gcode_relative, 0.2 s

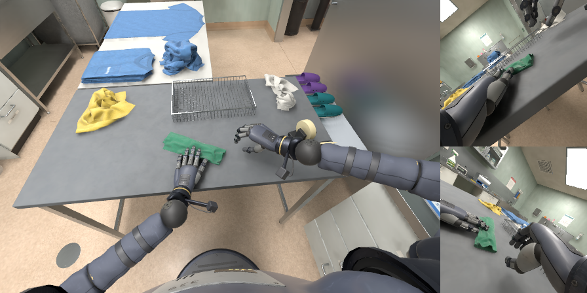R 499 -122 911, 34 46 -82, 59 58 57, 26, tips 15 26 124, 21 67 125, 4 67 125, -13 68 122, -28 69 109. L 452 51 794, 42 -12 -90, -89 12 -43, 31, tips 55 -104 75, 27 -144 96, 5 -155 101, -18 -146 95, -40 -123 86. Base. Head -6 54. Camera 122 -8 1438, 58 -6 -81, -10 -99 0

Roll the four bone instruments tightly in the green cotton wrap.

T2 G91 G1 X-7.0 Y-0.3 Z-0.4 A0.0 B-0.1 C1.1 S27.6
T2 M100 (index) 0.3 0.6 1.4
T2 M100 (middle) -0.3 1.2 0.9
